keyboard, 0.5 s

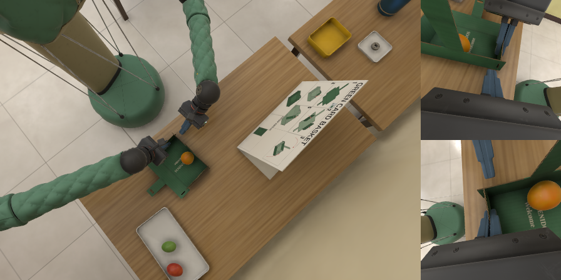R -179 955 134, 37 84 39, 73 0 -69, 1. L -110 937 185, -51 67 -55, -73 0 68, 0. Camera 1759, 0 99 16, 100 0 0

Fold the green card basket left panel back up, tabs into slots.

R> z22
